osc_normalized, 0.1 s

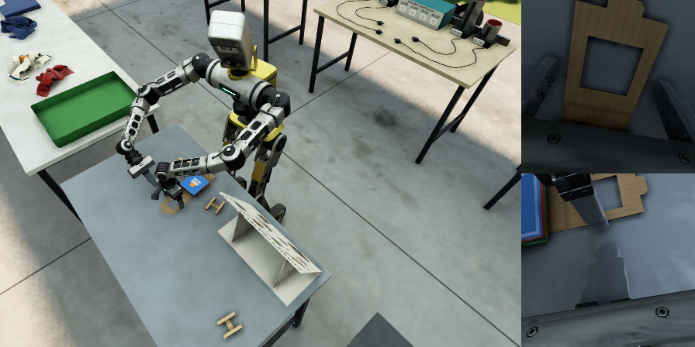R 539 -98 59, 2 72 -69, 100 -2 0, 0. L 532 11 26, 2 -1 -100, -2 -100 1, 94. Base. Camera 902 823 1256, -47 -39 -79, -63 78 0

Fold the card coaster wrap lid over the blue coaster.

[0.000, 0.000, 0.000, 0.000, 0.000, 0.000, 1.00, 0.001, 0.005, -0.030, 0.000, 0.000, 0.000, -0.71, 0.000, 0.000, 0.000]
